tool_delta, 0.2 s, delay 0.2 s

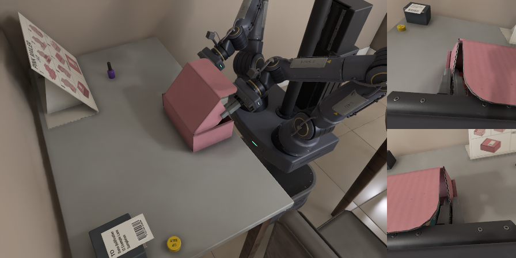R -2 672 880, -76 49 -42, -45 6 89, 3. L 104 671 684, -77 49 -41, -50 -6 86, 3. Base. Camera 800, 1 74 67, 100 -1 0

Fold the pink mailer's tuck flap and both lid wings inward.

R500498500496498500511 L498501501504499501497 B500500500
